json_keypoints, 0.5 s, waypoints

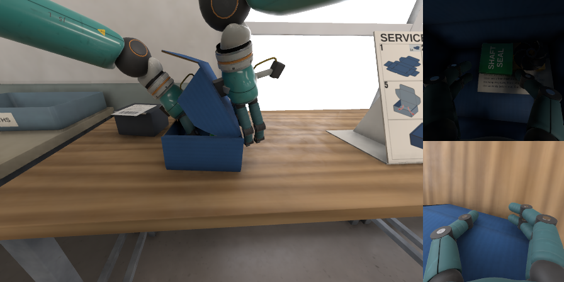R 539 -88 62, 29 -27 -92, -95 -18 -24, 53, tips 0 -35 145, 12 34 147, -12 34 147. L 581 -1 32, 8 -65 -75, -98 7 -16, 76, tips 0 47 146, 12 -46 147, -12 -46 147. Base. Head -1 26. Camera 192 -2 200, 90 -1 -44, -2 -100 0
{"right": {"points": [504.3, -55.7, 172.0, 573.2, -81.3, 70.4, 503.9, -94.3, 52.7], "thumb": [0.0, -35.5, 145.2], "index": [11.5, 34.4, 146.6], "middle": [-11.5, 34.2, 146.5]}, "left": {"points": [571.7, 76.8, 122.1, 533.8, 1.7, 23.9, 628.6, -4.7, 39.5], "thumb": [0.0, 47.5, 145.6], "index": [11.5, -45.8, 146.7], "middle": [-11.5, -45.8, 147.0]}, "base": [0.0, 0.0, 0.000], "head": [-0.017, 0.452]}

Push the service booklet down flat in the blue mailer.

{"right": {"points": [504.3, -55.1, 171.2, 573.8, -80.3, 69.6, 502.6, -93.9, 51.7], "thumb": [0.0, -37.5, 146.2], "index": [11.5, 35.3, 146.7], "middle": [-11.5, 33.7, 146.6]}, "left": {"points": [561.3, 93.9, 127.0, 536.0, 7.3, 35.3, 626.0, 7.7, 56.8], "thumb": [0.0, 43.4, 145.7], "index": [11.5, -42.8, 146.7], "middle": [-11.5, -43.3, 147.0]}}
